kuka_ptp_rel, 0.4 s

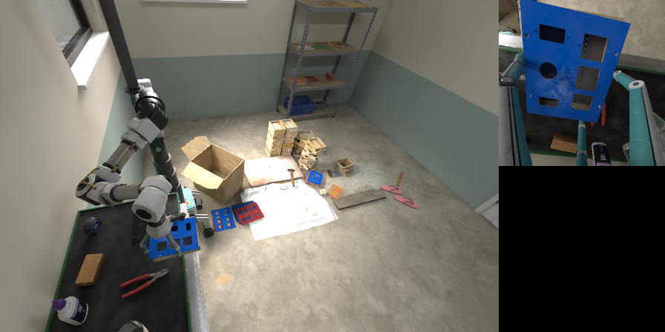R joints -64 33 95 116 78 -116 84, -47 -711 1051, 0 0 -100, -48 -88 0, 145, tips 0 -118 190, 46 30 205, -55 31 200. Torso joints 434. Base. Camera 38 -1168 1911, 33 62 -71, 91 -41 7

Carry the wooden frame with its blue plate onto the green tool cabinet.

PTP_REL {A1 -1.27, A2 -5.64, A3 2.05, A4 -1.53, A5 -1.03, A6 0.97, A7 -7.68}
GRIP(130.0)
